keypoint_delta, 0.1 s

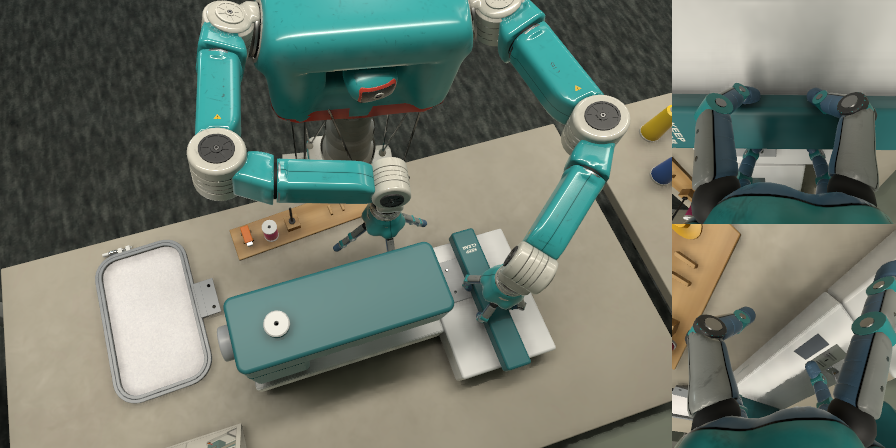R 116 949 352, 3 99 -10, 29 -10 -95, 80, tips 0 -47 123, 96 0 109, 0 47 123, -95 0 110. L 342 980 234, 0 100 1, 89 0 -46, 68, tips 0 40 123, 41 0 123, 0 -42 123, -43 0 123. Base. Camera 1066, 2 93 37, 100 -2 0

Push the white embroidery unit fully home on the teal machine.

R499500500502499496499500505t500500500i499500500m500501500r499500499 L495497500486499505513499492t500471489i457498480m498545479r546498479 B500500500
